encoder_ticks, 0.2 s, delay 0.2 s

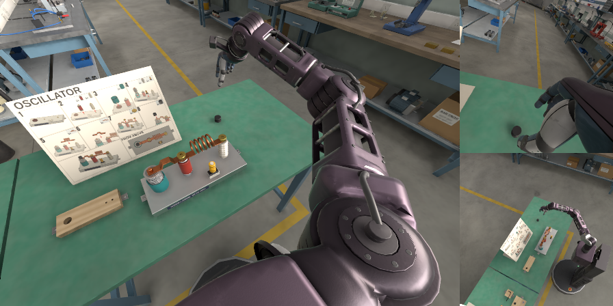R joints 80 56 -61 80 67 -70 50, 622 -316 1091, 12 30 -95, 93 -37 -1, 31, tips 12 9 104, 12 69 105, 5 37 62, -8 34 56, -18 33 50. Torso joints 691. Base. Head -32 52. Camera 117 -47 1405, 52 -32 -79, -53 -85 0
2955,2684,1348,2963,2806,1249,2616,31,12,9,104,12,69,105,5,37,62,-8,34,56,-18,33,50,691,0,0,2048,1683,2639

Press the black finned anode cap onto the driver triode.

2955,2685,1348,2965,2805,1249,2618,30,12,9,104,12,69,105,5,36,62,-8,34,55,-18,33,50,691,9,-16,2048,1683,2639
